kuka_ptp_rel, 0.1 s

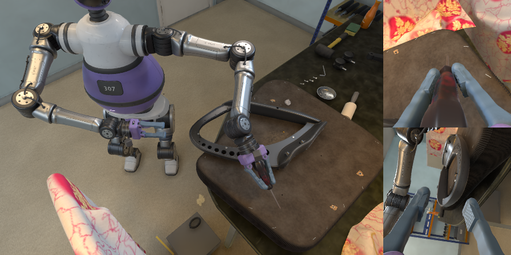R joints 78 -1 -107 84 -116 -15 105, 384 280 176, -5 100 -4, 0 -4 -100, 50. L joints 91 80 -98 86 -141 49 66, 585 677 204, 66 52 -54, 61 -79 -3, 16. Torso joints 270. Camera 941 490 983, -58 -9 -81, -11 99 -3

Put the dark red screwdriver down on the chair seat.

R: PTP_REL {A1 0.03, A2 0.04, A3 0.05, A4 0.07, A5 0.03, A6 0.06, A7 -0.02}
L: PTP_REL {A1 0.00, A2 -1.28, A3 -1.79, A4 -1.06, A5 -2.98, A6 0.31, A7 4.67}
L: GRIP(0.0)
